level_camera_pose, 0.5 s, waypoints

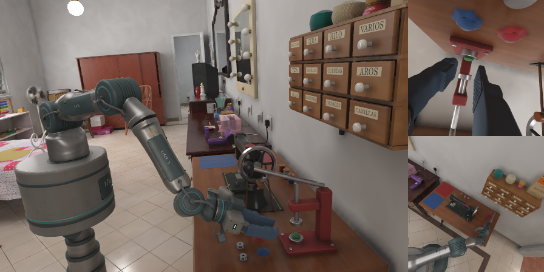R 156 452 693, 91 41 10, -9 -6 99, 32. Camera 1278, -2 25 97, 100 8 0
R539613423591541510491494599032

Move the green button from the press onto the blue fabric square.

R547616423591540509492494600032
